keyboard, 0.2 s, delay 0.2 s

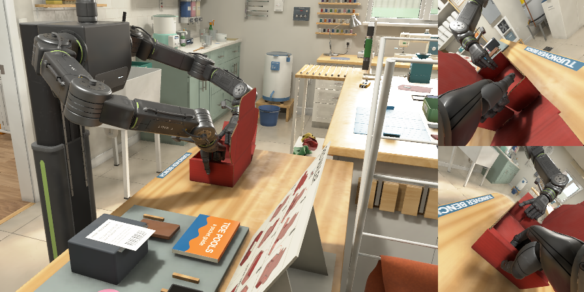R -19 488 1131, 3 100 4, 32 -5 95, 7, tips 13 27 104, 19 46 103, 5 46 102, -9 36 45, -19 35 43. L 50 496 1341, -3 100 -1, 32 2 95, 0, tips 54 -80 67, 19 -41 59, 5 -42 62, -10 -39 57, -24 -38 51. Base. Camera 535, 1 34 94, 100 -2 0

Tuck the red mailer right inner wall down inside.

R> d1 r2 w1 i7 l2 middle 0 1 0 L> a1 r1 ring -1 1 0
